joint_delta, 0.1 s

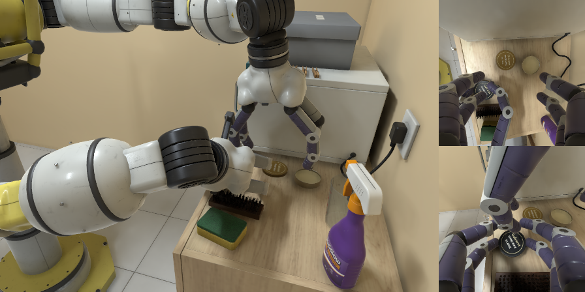R joints 57 0 -32 56 76 -81 29, 872 134 44, -3 81 -59, 100 4 0, 42, tips 29 -36 232, 29 31 231, -29 47 234, -29 -47 234. L joints 91 8 -83 47 -105 95 41, 959 164 107, 13 14 -98, 99 4 14, 139, tips 29 83 235, 29 -82 235, -29 -83 234, -29 82 235. Torso joints 544. Camera 1096 -485 501, -36 79 -51, 91 42 1

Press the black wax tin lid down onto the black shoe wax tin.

R500500500499500500499495t500502500i500497499m500481496r500519495 L491503498505497491503501t500500500i500500500m500500501r500500500
